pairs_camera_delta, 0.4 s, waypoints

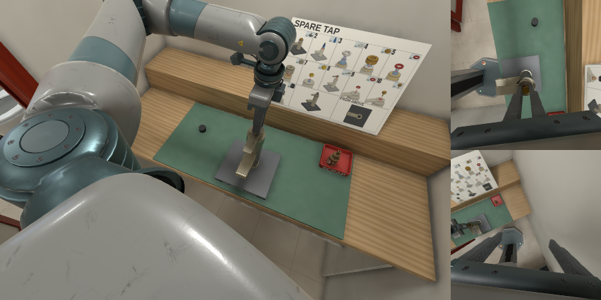R 416 -110 4, 13 61 78, 54 62 -57, 128. L 99 -73 631, 0 56 83, 40 -76 51, 18. Base. Head 44 56. Camera 719, 0 -56 -83

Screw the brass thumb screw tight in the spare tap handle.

R: position x=-1 y=-1 z=+0 rotation rx=-0.1 ry=-0.1 rz=+0.1 | L: position x=+0 y=+0 z=+0 rotation rx=+0.0 ry=+34.5 rz=+50.7 grip=-18 | base forward=+0 left=+0 turn_left=+0.0 | head pan=-0.1 tilt=+0.0
